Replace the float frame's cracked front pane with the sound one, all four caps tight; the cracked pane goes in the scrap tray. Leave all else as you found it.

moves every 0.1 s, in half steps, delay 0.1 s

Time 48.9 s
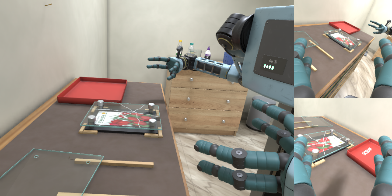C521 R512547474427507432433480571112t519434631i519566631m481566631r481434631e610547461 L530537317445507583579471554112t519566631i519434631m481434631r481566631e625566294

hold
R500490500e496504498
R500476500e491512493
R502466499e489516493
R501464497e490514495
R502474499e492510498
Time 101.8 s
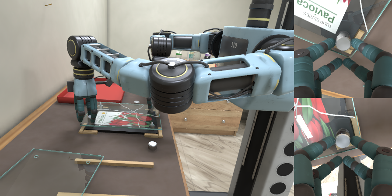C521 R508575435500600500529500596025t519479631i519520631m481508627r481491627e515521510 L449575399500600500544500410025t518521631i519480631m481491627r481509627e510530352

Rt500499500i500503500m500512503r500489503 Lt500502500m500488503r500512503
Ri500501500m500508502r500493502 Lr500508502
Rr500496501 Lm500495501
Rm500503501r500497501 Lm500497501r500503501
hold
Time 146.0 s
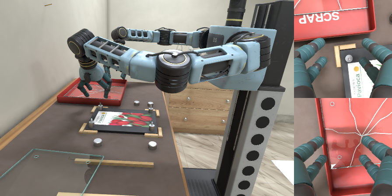C521 R459567503499590456401505514059t518462631i519537631m481537631r481463631e524520570 L450567439510589545599495486055t519536631i519465631m481465631r481535631e514529384

Li500492501
L502500496
hold
Lr500501500
hold
hold
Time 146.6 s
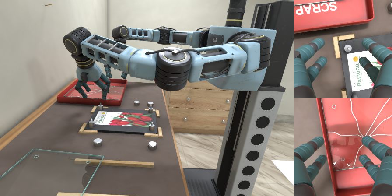C521 R460566501499591458401506516059t518462631i519538631m481537631r481462631e524519569 L450567435512590542599494484060t519538631i519462631m481462631r481538631e514528384

B500502500
B500507500
B500515500
B500524500
B500532500
B500538500
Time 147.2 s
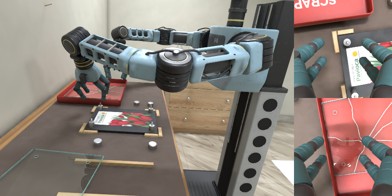C521 R460566496499591458401506515059t518462631i519538631m481537631r481462631e524519563 L450567430512590542599494484060t519538631i519462631m481462631r481538631e514528378

B500545500
B500551501
B500557501
B500561501
B500565500
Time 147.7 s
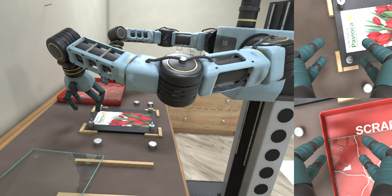C521 R460566470499591458401506515059t518462631i519538631m481537631r481462631e523519538 L450567404512590542599494484060t519538631i519462631m481462631r481538631e514528352

B500568500
B500570500
B500571501
B500572501
B500571500
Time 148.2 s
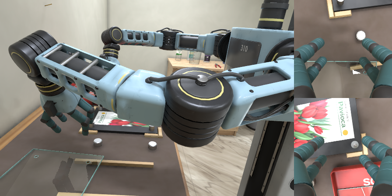C521 R460566433499591458401506515059t518462631i519538631m481537631r481462631e523519501 L450567367512590542599494484060t519538631i519462631m481462631r481538631e514528315

B500570500
L503498501 B500567501
B500564501
B500559500
B500554500
